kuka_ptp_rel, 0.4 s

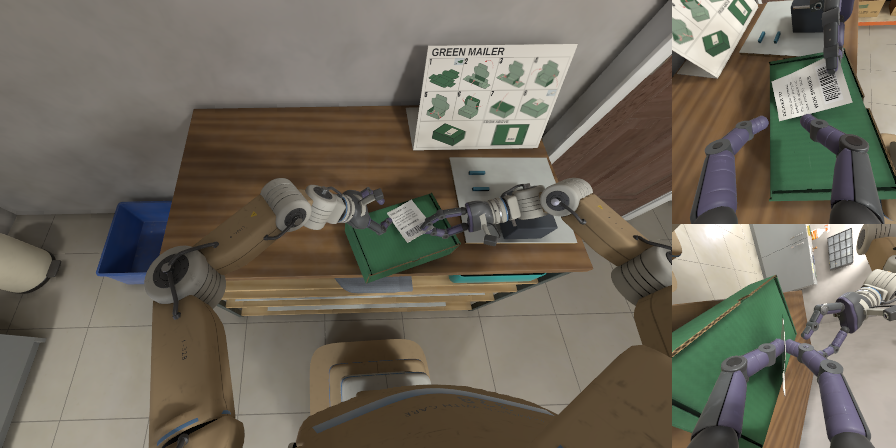R joints 67 34 -73 62 -55 46 46, 460 -102 129, -7 94 -34, 28 35 89, 0, tips 0 -6 145, 0 6 146. L joints 77 24 -78 84 -46 -2 153, 509 1 141, 27 -70 -66, -96 -24 -14, 37, tips 0 27 146, 0 -26 146. Torso joints 489. Base. Camera 168 145 810, 42 -3 -91, -6 -100 0

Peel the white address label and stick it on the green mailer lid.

R: PTP_REL {A1 4.89, A2 -6.04, A3 -8.49, A4 -11.67, A5 -5.97, A6 7.38, A7 3.85}
L: PTP_REL {A1 -1.35, A2 -10.42, A3 -2.00, A4 -13.57, A5 2.92, A6 0.63, A7 -4.17}
L: GRIP(37.6)
